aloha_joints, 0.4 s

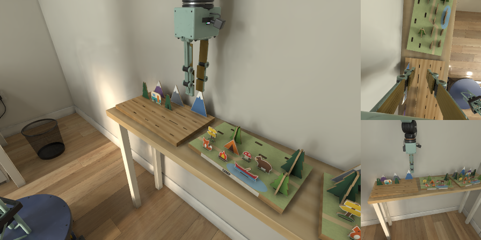R joints -27 56 96 -1 27 62, 767 375 934, 2 0 -100, -55 -83 -1, 42. Torso joints 307. Camera 844 -232 1184, -18 82 -54, 98 21 0
[-0.474, 0.969, 1.683, -0.021, 0.476, 1.078, 0.24, 0.307]

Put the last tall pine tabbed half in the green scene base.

[-0.584, 0.932, 1.796, 0.008, 0.410, 1.140, 0.24, 0.307]
